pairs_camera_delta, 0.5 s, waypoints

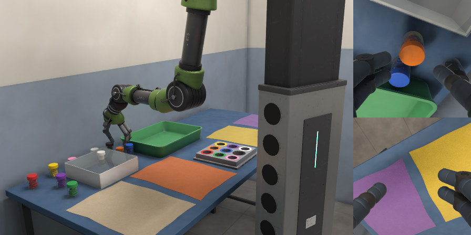R 550 -130 1693, 3 97 25, -85 15 -50, 60, tips 0 -39 145, 12 38 146, -12 38 146. L -250 100 1490, 11 89 44, -93 -6 36, 49, tips 0 34 145, 12 -32 147, -12 -32 147. Base. Camera 555, -3 -97 -26

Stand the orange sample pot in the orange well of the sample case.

R: position x=+0 y=+0 z=+0 grip=+1 thumb thumb_x=+0 thumb_y=+0 thumb_z=-1 index index_x=+0 index_y=+0 index_z=+0 middle middle_x=+0 middle_y=+0 middle_z=+0 | L: position x=+1 y=+32 z=+9 rotation rx=+0.2 ry=-0.2 rz=+0.4 grip=+1 thumb thumb_x=+0 thumb_y=+0 thumb_z=+0 index index_x=+0 index_y=+0 index_z=-1 middle middle_x=+0 middle_y=+0 middle_z=-1 | base forward=+0 left=+0 turn_left=+0.0
